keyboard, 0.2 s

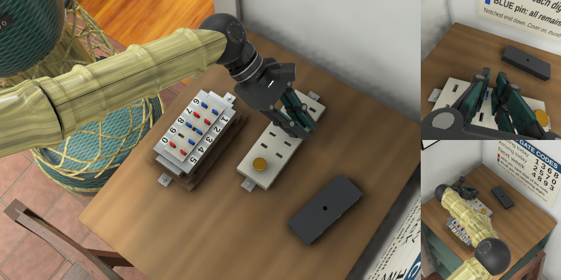R 82 798 329, 59 67 -45, -61 0 -79, 14. Camera 858, -11 93 36, 99 11 0

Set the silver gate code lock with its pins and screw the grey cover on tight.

> f2
